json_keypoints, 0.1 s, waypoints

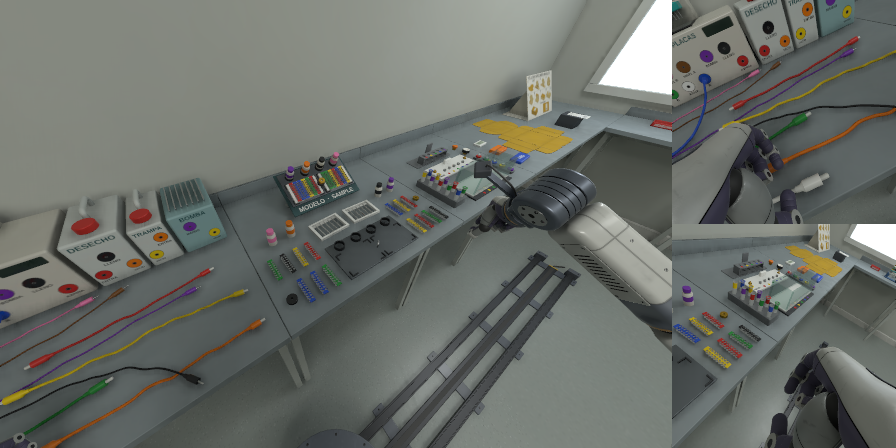R 529 -340 195, 19 22 -96, 74 -67 0, 13, tips 18 27 107, 18 67 107, 6 44 74, -10 40 66, -22 39 60. L 121 486 42, 16 -25 -95, -84 -54 0, 13, tips 17 -27 106, 18 -67 108, 7 -44 74, -10 -40 66, -22 -39 59. Base. Head 0 43. Camera 133 0 580, 73 0 -68, 0 -100 0
{"right": {"points": [506.1, -366.2, 310.1, 517.1, -329.3, 195.2, 541.7, -351.4, 195.3], "thumb": [17.8, 27.1, 106.6], "index": [17.6, 66.7, 107.3], "middle": [6.3, 43.5, 74.0], "ring": [-9.8, 40.1, 66.3], "little": [-21.6, 38.6, 59.6]}, "left": {"points": [101.5, 516.1, 156.3, 106.9, 477.0, 41.7, 135.0, 495.2, 41.7], "thumb": [17.5, -26.9, 106.4], "index": [17.6, -66.9, 107.5], "middle": [6.6, -43.8, 74.1], "ring": [-10.0, -40.1, 66.0], "little": [-21.6, -39.5, 59.1]}, "base": [0.0, 0.0, 0.000], "head": [0.000, 0.750]}

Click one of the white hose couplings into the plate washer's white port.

{"right": {"points": [506.8, -366.2, 310.1, 517.6, -328.9, 195.4, 542.2, -351.0, 195.3], "thumb": [17.6, 27.4, 106.4], "index": [17.6, 66.8, 107.4], "middle": [6.3, 43.8, 74.2], "ring": [-9.9, 40.6, 66.3], "little": [-21.4, 38.6, 59.6]}, "left": {"points": [105.7, 510.4, 148.6, 114.5, 474.3, 33.8, 135.4, 487.9, 33.8], "thumb": [18.5, -33.9, 104.4], "index": [18.6, -59.9, 105.5], "middle": [6.6, -43.8, 73.1], "ring": [-10.0, -40.1, 65.0], "little": [-21.3, -39.4, 58.7]}, "base": [-0.2, 0.3, 0.000], "head": [0.005, 0.750]}
